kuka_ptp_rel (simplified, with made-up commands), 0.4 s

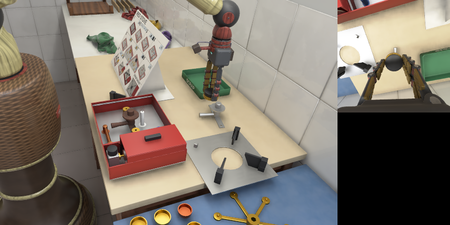R joints 8 47 16 57 0 60 -9, 785 -110 124, -1 0 -100, -2 100 0, 55. Torso joints 250. Base. Camera 473 -925 632, 15 80 -58, 99 -15 5

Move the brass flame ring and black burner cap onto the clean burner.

PTP_REL {A1 -0.66, A2 7.64, A3 -3.07, A4 -7.91, A5 0.22, A6 3.30, A7 1.95}
GRIP(49.7)
